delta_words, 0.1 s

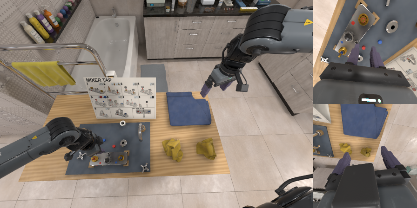R 256 431 310, 0 100 0, 94 0 35, 94. L -300 668 103, 0 100 0, -49 0 87, 34. Base. Camera 1636, 0 87 49, 100 0 0

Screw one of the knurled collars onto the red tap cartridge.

L left 57 down 7 away 25 ccw 10 open 26 B500500500
